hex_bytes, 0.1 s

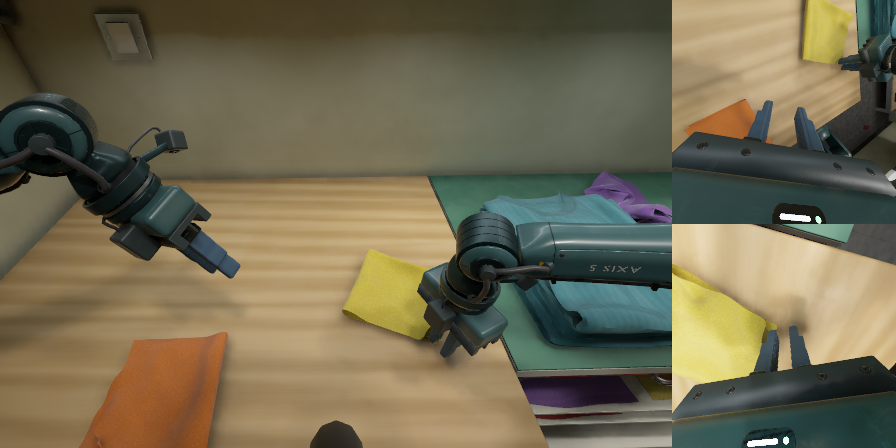R 163 463 271, -2 100 3, 46 4 -89, 16. L -148 306 286, 47 88 8, 77 -37 -52, 32. Base. Head 0 40. Camera 1283, 0 64 77, 100 0 0

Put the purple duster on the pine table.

7FE8327DA80D8047E3D13800800800800800800B5D800800800800800
